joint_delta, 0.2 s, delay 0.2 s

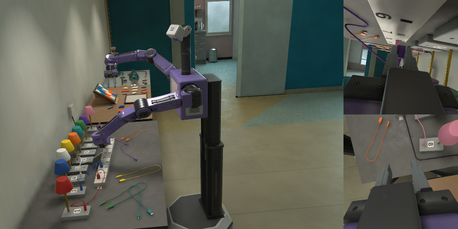R joints 141 52 15 59 16 -109 -63, 531 -471 1151, 4 54 -84, 99 -16 -6, 40. L joints 88 2 30 43 48 -67 82, 604 -19 889, -9 -81 -58, 99 -11 0, 16. Torso joints 816. Base. Camera 470 1820 1757, -16 -92 -36, -98 19 -4

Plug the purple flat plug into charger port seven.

R499500500499500500500500 L493511499507499502485484 B500500500
